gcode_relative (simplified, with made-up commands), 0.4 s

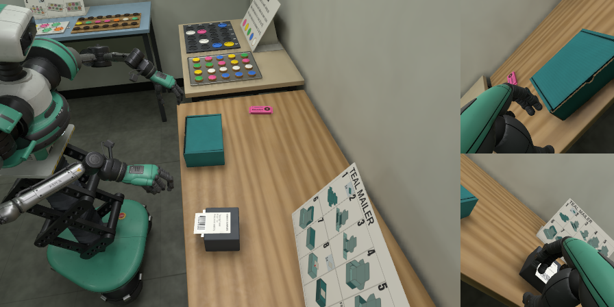R 476 -254 958, 31 0 -95, 95 9 31, 36, tips 15 21 124, 24 72 125, 6 72 126, -10 40 66, -21 39 60. L 465 226 957, 5 0 -100, -99 13 -5, 55, tips 15 -12 124, 24 -82 125, 6 -82 125, -10 -40 66, -21 -39 60. Base. Camera 683 -874 1706, 2 71 -70, 100 -5 -3

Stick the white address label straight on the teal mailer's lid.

T1 G91 G1 X14.0 Y-26.7 Z-0.5 A0.9 B-15.4 C-2.9 S29.8
T1 M100 (thumb) -0.3 4.8 0.0
T1 M100 (index) -0.5 -4.1 -0.5
T1 M100 (middle) 0.0 -5.0 -0.5
T1 M100 (ring) -0.1 -0.1 0.0
T1 M100 (little) -0.2 -1.0 -0.1
T2 G91 G1 X0.0 Y0.0 Z0.0 A0.0 B0.0 C0.0 S55.4
